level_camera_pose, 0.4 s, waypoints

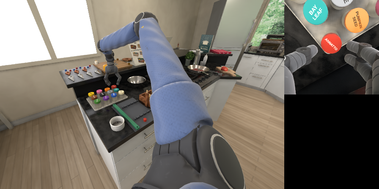R -273 455 950, -1 100 0, -100 -1 -3, 58, tips 0 -41 177, 15 39 178, -15 39 178. Base. Head -59 31. Camera 543, 0 52 85, 100 0 0
R432614487499600500400499497058t500500500i500500500m500500500 B500500500 E500500

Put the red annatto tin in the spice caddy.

R432615486499600500400499497058 B500501500
